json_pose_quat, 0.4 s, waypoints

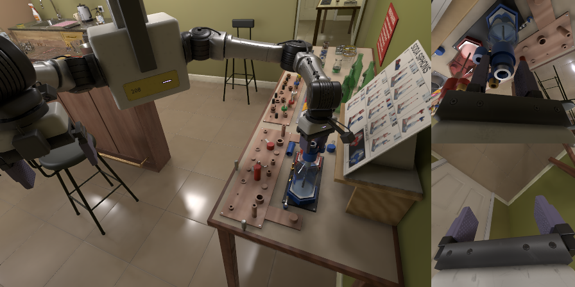R 567 -253 485, 0 0 -100, 0 100 0, 94. L 570 361 247, 0 0 -100, -13 -99 0, 43. Base. Camera 957 -108 751, -71 27 -65, 43 89 -10
{"right": {"position": [0.567, -0.253, 0.485], "rotation": [0.000, 0.000, 1.000, 0.000], "gripper": 0.094}, "left": {"position": [0.570, 0.361, 0.247], "rotation": [0.001, 0.998, -0.066, 0.000], "gripper": 0.043}, "base": [0.000, 0.000, 0.000]}

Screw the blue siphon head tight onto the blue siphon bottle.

{"left": {"position": [0.570, 0.360, 0.247], "rotation": [0.001, 0.947, 0.322, 0.000]}}
